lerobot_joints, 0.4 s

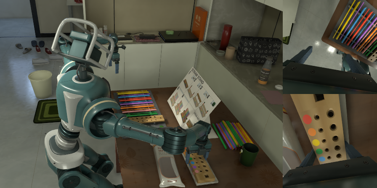R joints 102 57 -122 90 -83 68 135, 483 -360 791, 0 0 -100, 96 -26 0, 85. L joints 1 102 9 110 105 -95 21, 354 440 973, 0 0 -100, 0 -100 0, 110. Torso joints 304. Base. Camera -245 -1084 1766, 41 75 -52, 89 -45 4
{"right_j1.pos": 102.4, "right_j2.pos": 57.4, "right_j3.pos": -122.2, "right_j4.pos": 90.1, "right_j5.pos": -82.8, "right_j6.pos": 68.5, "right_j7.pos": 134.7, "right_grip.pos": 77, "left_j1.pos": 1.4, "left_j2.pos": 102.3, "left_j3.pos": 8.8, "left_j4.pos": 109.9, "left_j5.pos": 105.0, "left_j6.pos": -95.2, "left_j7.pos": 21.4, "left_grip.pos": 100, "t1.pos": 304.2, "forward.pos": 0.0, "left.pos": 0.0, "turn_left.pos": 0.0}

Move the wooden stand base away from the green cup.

{"right_j1.pos": 101.7, "right_j2.pos": 57.3, "right_j3.pos": -122.2, "right_j4.pos": 90.0, "right_j5.pos": -83.1, "right_j6.pos": 67.8, "right_j7.pos": 134.7, "right_grip.pos": 68, "left_j1.pos": 1.8, "left_j2.pos": 101.9, "left_j3.pos": 8.5, "left_j4.pos": 110.0, "left_j5.pos": 104.8, "left_j6.pos": -95.4, "left_j7.pos": 21.4, "left_grip.pos": 100, "t1.pos": 304.6, "forward.pos": -0.1, "left.pos": 0.0, "turn_left.pos": 0.0}
